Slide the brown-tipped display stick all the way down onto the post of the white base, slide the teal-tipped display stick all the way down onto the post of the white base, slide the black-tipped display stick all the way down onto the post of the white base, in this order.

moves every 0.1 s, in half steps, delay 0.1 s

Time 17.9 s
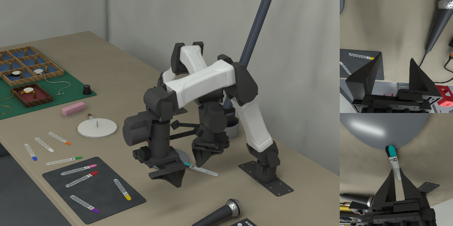C527 R532742631516598485549506587017 L507725581500600501552501415075

hold
R501528502506496502500
R504538501506498500500
R506546502509498498500
R503550503508496500500
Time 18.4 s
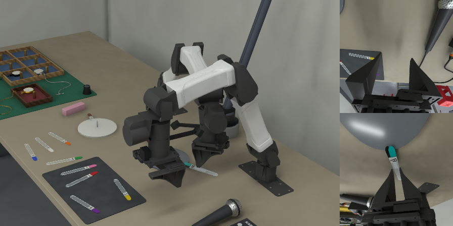C527 R532743631516598485549505587017 L507725581500600501552501415075

R504546501508498500500
R504536501
hold
R504532499504496499500
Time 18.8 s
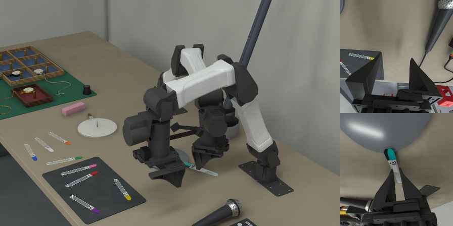C527 R532745631515598487549504587017 L507725581500600501552501415075

hold
hold
R504532499504496499483
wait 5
R505496497499500498500
R505466495492500498500
R504454493488502497500
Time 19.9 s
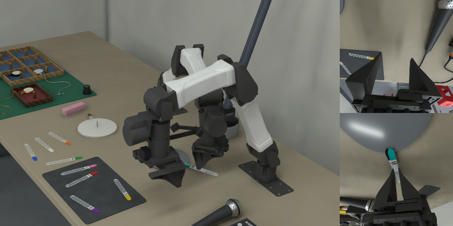C527 R532745631515598487548504587012 L507725581500600501552501415075

R502446494
R488438505492506498500
R473430517494510500500
R455418529494514500500
R439410542492518500500
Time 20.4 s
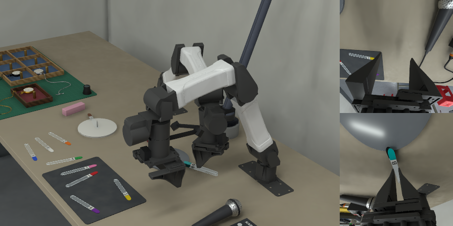C527 R531742631515598485549506587012 L507725581500600501552501415075

R417408556490518497500
R399410566489518495500
R388420578489518495500
R384430585489518495500
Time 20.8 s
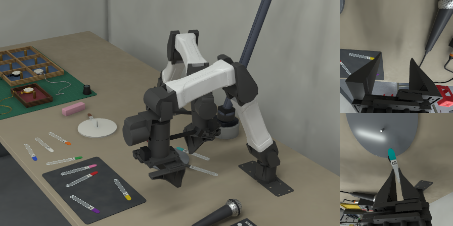C527 R523733639514598484555505583012 L507725581500600501552501415075

R383448589489518495500
R383464591490516497500
R383476591492516498500
R383484589492516498500
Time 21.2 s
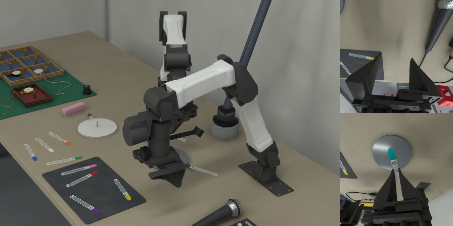C527 R505726653513597481564506576012 L507725581500600501552501415075

R384488587492514498500
R385488587492514500500
R387490588492512500500
R388494586490512499500
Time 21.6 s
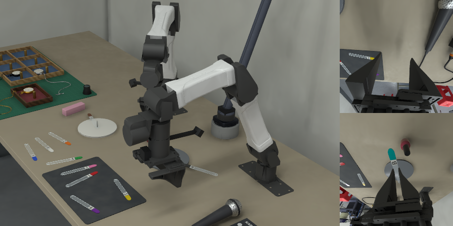C527 R487725667511597480572506569012 L507725581500600501552501415075

R388498584489512501500
R384506585491512502500
R384512587491512502500
R384520587493512502500
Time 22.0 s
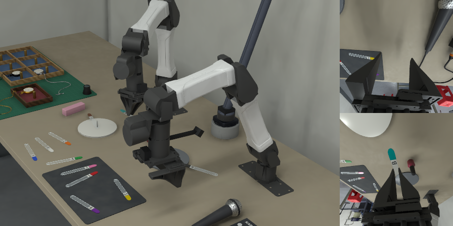C527 R469725680508597478580507560012 L507725581500600501552501415075

R383534589494514500500
R383548591496514499500
R383556589496516499500
R387562583496516499500
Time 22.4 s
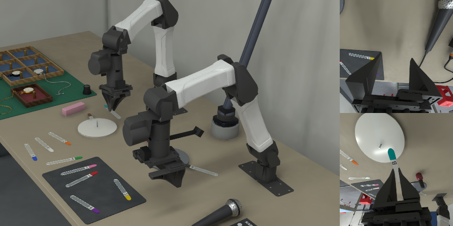C527 R452729695506597477586507550012 L507725581500600501552501415075

R407568570499514498500
R432568554499512496500
R460554535499506496500
R481538518499504496500
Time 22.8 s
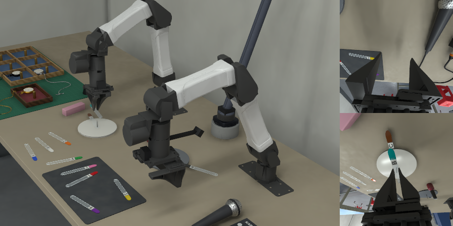C527 R437736707503597477592507540012 L507725581500600501552501415075

R495526505499500496500
R502518499
R504516499499496496500
R504516499
hold
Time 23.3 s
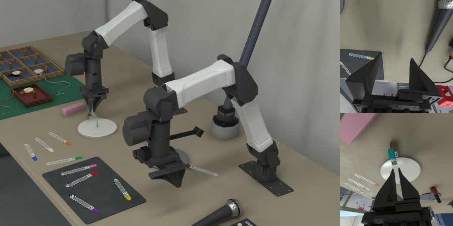C527 R434739710503597477592506538012 L507725581500600501552501415075

R504514499499498496500
hold
R504514499499498496500
hold
R506514500499500496500
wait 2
R502512501501492498500
R498512501502486499500
R498514501
hold
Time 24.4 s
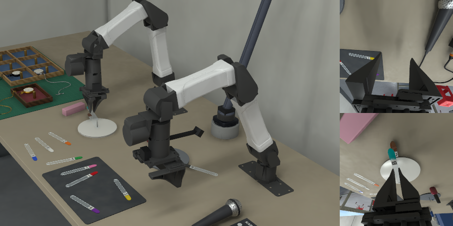C527 R434739710503597477592506539012 L507725581500600501552501415075

R502520501503492495500
R506524502504496493500
R505526503505498491500
R505526503505498491500
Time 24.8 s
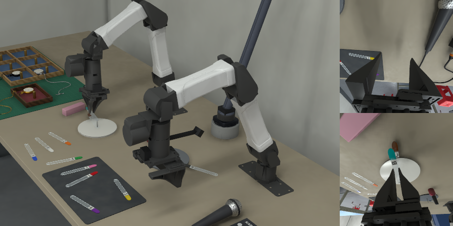C527 R434740710504597478590506543012 L507725581500600501552501415075

R503520503504496493500
hold
R502512501
hold
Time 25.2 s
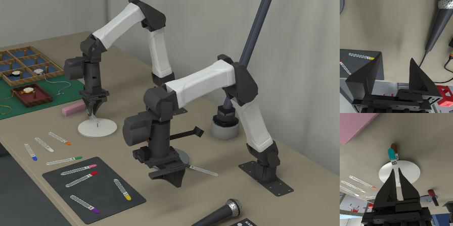C527 R434742710506598479590503543012 L507725581500600501552501415075

R500510500501500496500
hold
hold
hold
R501522498501506498500
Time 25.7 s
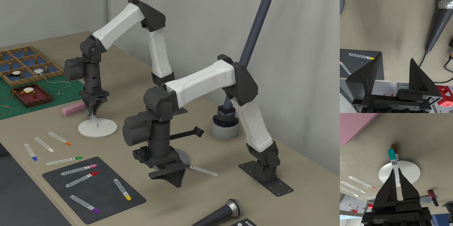C527 R434742710507598480590503543012 L507725581500600501552501415075

R499536496500510500500
R503546497500514500500
R508552500501514498500
R510544503501512496500
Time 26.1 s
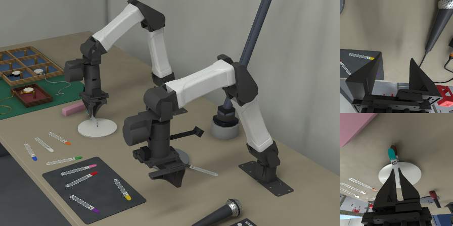C527 R434745710506598479591503541012 L507725581500600501552501415075

R508530502501506496500
hold
hold
R506522502501502496510
R506522502501502496508
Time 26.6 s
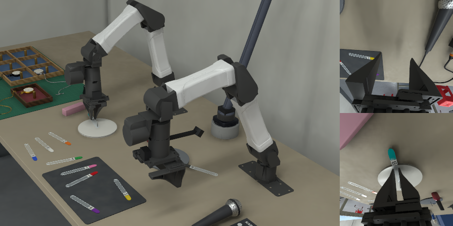C527 R435747710506598479592503538012 L507725581500600501552501415075

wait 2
R510516503
R504494499499502502500
R502468494496500507500
R510448486498500506500
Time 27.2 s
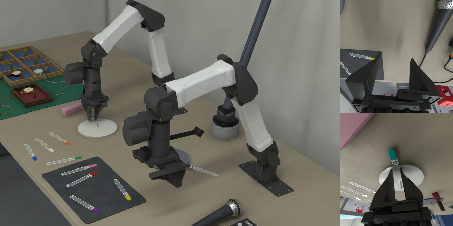C527 R434747710505598478592504538020 L507725581500600501552501415075

R523430475501498502500
R543414449504494501500
R556406422504490501500
R571412403501488502500
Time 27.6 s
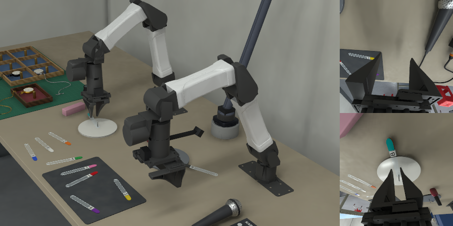C527 R437740705504598479591505541020 L507725581500600501552501415075

R585426399502486501500
R597448400504486499500
R605468402507484498500
R611478403509484498500
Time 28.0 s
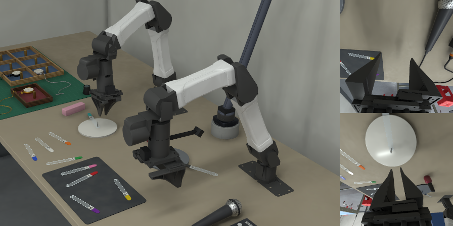C527 R448732689506597479586506551020 L507725581500600501552501415075

R615488402509484498500
R615498404511484497500
R614502406509484498500
R616502409508484500500
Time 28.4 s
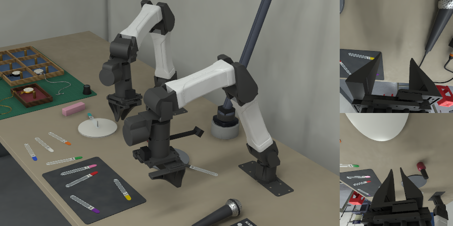C527 R463729675509598480580505560020 L507725581500600501552501415075

R616502413508482500500
R620504416508482500500
R622510417508482500500
R621516421508482502500
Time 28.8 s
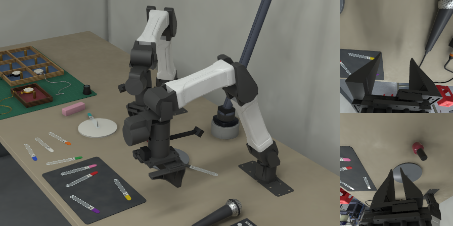C527 R483728659512598482570504571020 L507725581500600501552501415075

R623524421510480503500
R624532425510480503500
R625538428510480503500
R624548432510480503500
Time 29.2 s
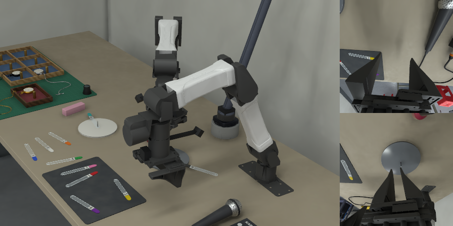C527 R499730648514598484562504578020 L507725581500600501552501415075

R622556438508478502500
R617564440505478503500
R612570447505478503500
R595570461505482503500
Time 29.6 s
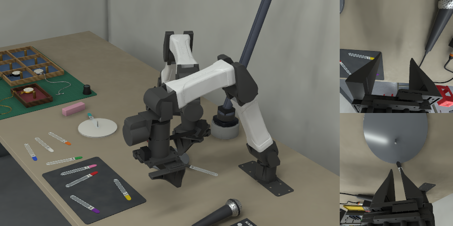C527 R520736635516598486551504586020 L507725581500600501552501415075

R575566477505488503500
R546552492507492504500
R523536498
hold
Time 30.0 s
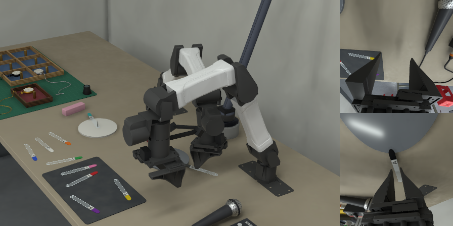C527 R531744631517598489543503590020 L507725581500600501552501415075

hold
R499510502
R499512504503500503500
R499514504505502503500
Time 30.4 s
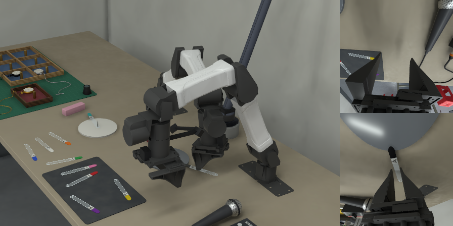C527 R532745630517598488543503590020 L507725581500600501552501415075

hold
hold
hold
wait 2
R501528502506500502500
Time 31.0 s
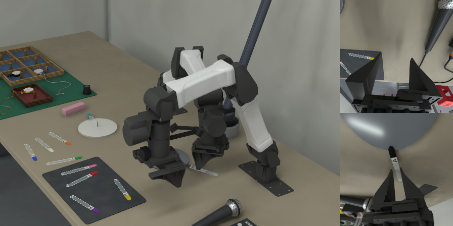C527 R532744630517598489543503590020 L507725581500600501552501415075

R504536501506498500500
R504538501506500500500
R504536501
hold
R504526499502498499500
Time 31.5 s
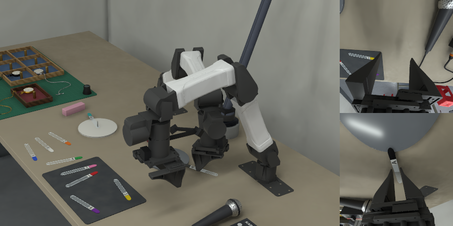C527 R532746630517598490543502590020 L507725581500600501552501415075

R504524499502500499500
hold
hold
hold
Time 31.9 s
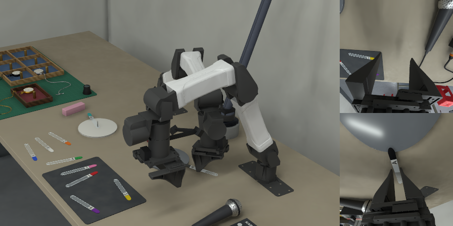C527 R532746630517598490543502590020 L507725581500600501552501415075

hold
R503524503504502499480
hold
hold
hold
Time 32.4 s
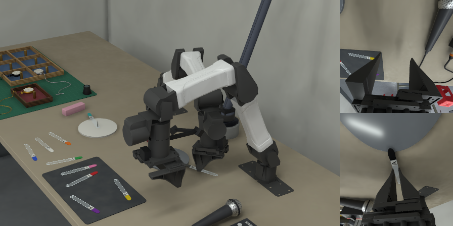C527 R532746630517598489543503590012 L507725581500600501552501415075

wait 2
R502492499498500499500
R502464494492502498500
R502452492488502497500
R500444494
R488436505490506497500
R475428516494510500500
R460418526492516500500
R443412536490520499500
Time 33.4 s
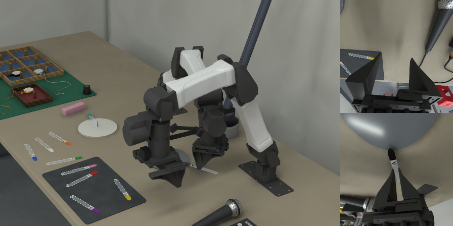C527 R531743630517598487544504590012 L507725581500600501552501415075

R416410550490524499500
R397410559486526498500
R388418569486524498500
R385430581486520496500
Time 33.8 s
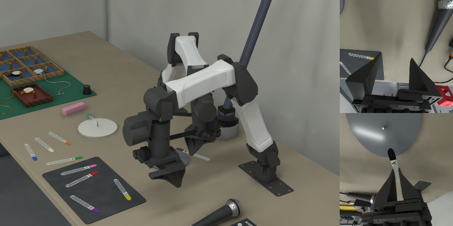C527 R523734638516598486551504586012 L507725581500600501552501415075

R385444589488518497500
R383460595490518497500
R381470595492518498500
R381478590492518498500
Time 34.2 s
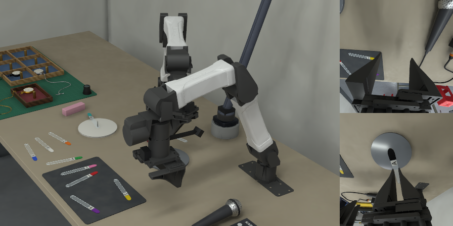C527 R506726651515597483561505579012 L507725581500600501552501415075

R381482588492516498500
R383486589490516499500
R384490593492514500500
R383492595492514500500
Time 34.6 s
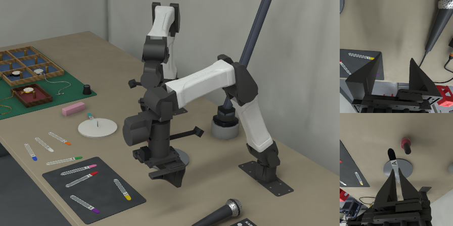C527 R490725664513597481569505572012 L507725581500600501552501415075

R381498596491514502500
R380504594491514502500
R382512593491514502500
R383518589491514502500
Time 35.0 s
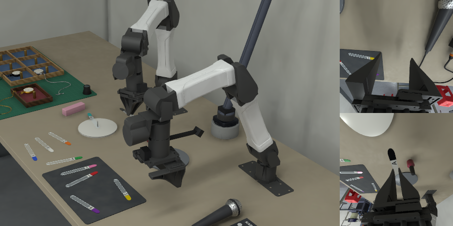C527 R469725681509597479578506562012 L507725581500600501552501415075

R383530589493514502500
R385544589496514501500
R389552588496516501500
R395560584498518499500
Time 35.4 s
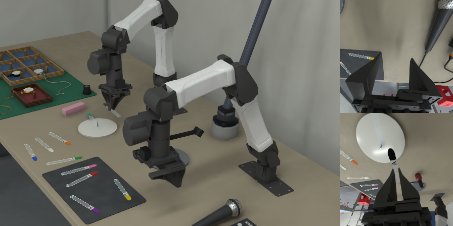C527 R452729695506597478585506552012 L507725581500600501552501415075

R410568571499516498500
R432570554499514496500
R460558535500508494500
R481540516499504496500
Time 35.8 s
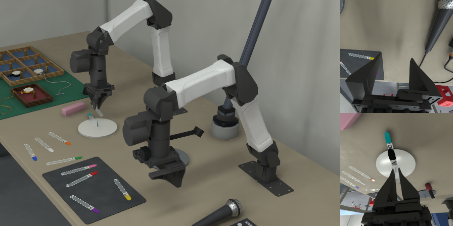C527 R437736708504597478591506541012 L507725581500600501552501415075

hold
R499518498
R501516496
R501516496499496496500
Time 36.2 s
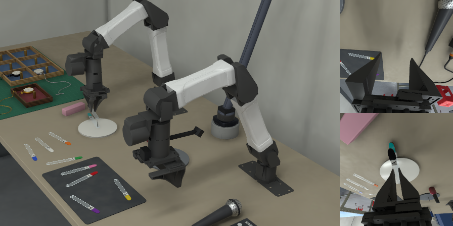C527 R434739710503597478592506539012 L507725581500600501552501415075

R503516497499498496500
hold
R501514496
hold
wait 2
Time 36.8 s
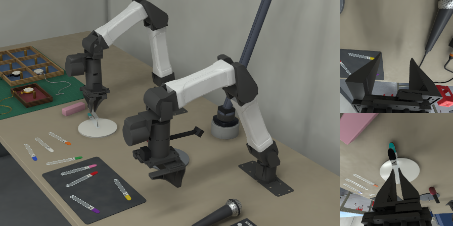C527 R434739710504597478592505539012 L507725581500600501552501415075

R502512494499500496500
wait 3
R498508491497498497500
R499508487494498498500
hold
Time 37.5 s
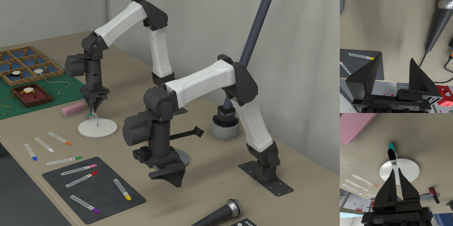C527 R435740710504598478592505539012 L507725581500600501552501415075

R499508487496500499500
hold
R498508491
hold
R499508496
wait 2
R502510494499496498500
R502510492499492496500
R504512493
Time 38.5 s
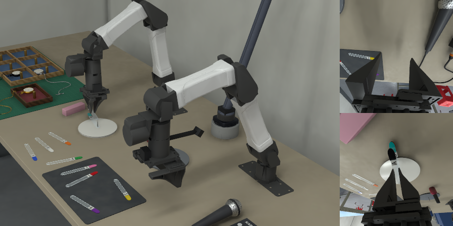C527 R434740709504597477592505539012 L507725581500600501552501415075

R503516495
R505520497502494492500
R506526500505496491500
R508528500505498491500
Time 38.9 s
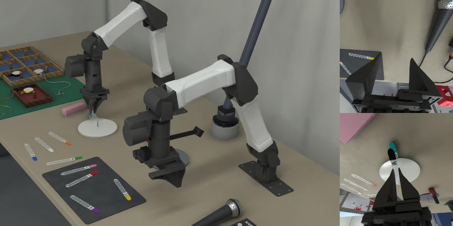C527 R435740709505597478591505541012 L507725581500600501552501415075

R508526500505498491500
hold
R505514497501496496500
R502512499
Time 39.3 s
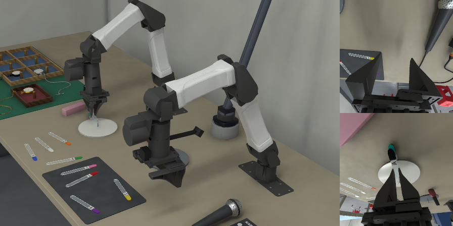C527 R435743710508598479591502541012 L507725581500600501552501415075

R502510499501498496500
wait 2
R501522498501500498500
R498536499501502498500
R498544499
R502550501
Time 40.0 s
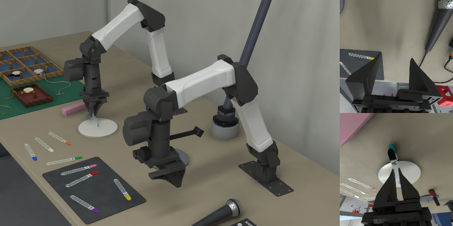C527 R435743710508598479591502541012 L507725581500600501552501415075

R506542502501502496500
R508530502501502496500
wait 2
R508526502501502496518
hold
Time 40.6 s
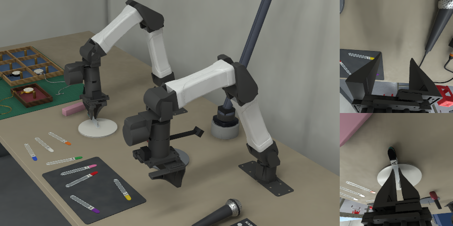C527 R435746710508598479591501541012 L507725581500600501552501415075

hold
hold
R502506501501502498500
R494480498497502505500
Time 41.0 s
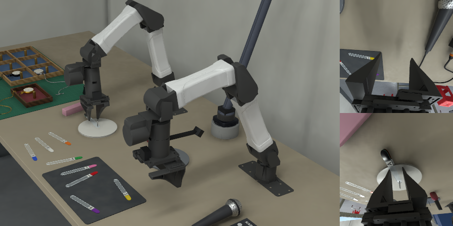C527 R435747710508598479591502541030 L507725581500600501552501415075

R499454502
R513430512501500498500
R521402516503500495500
R519374513504502493500
R511372507503502497500
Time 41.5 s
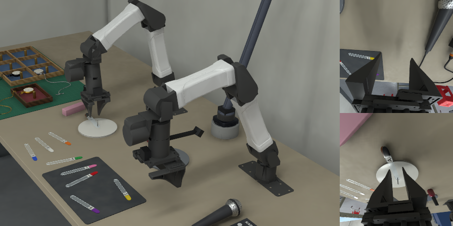C527 R436741711508598480591500541030 L507725581500600501552501415075

R505386505500500500500
R503414503499500502500
R501442502498502501500
R500464500
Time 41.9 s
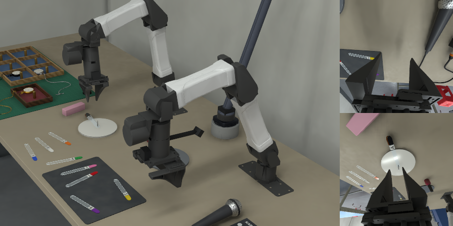C527 R434727710507598479591502541030 L507725581500600501552501415075

R501476498497500503500
R499480498
hold
hold
